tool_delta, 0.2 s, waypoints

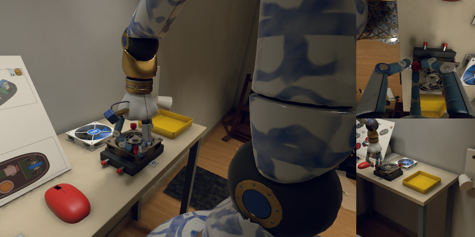R -75 265 416, 0 100 1, -58 0 82, 27, tips 0 -21 147, 19 11 147, -19 11 146. Base. Camera 342, 4 38 92, 99 -11 0

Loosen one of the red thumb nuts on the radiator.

R500500500500500560501t500500500i500500500m500500501 B500500500
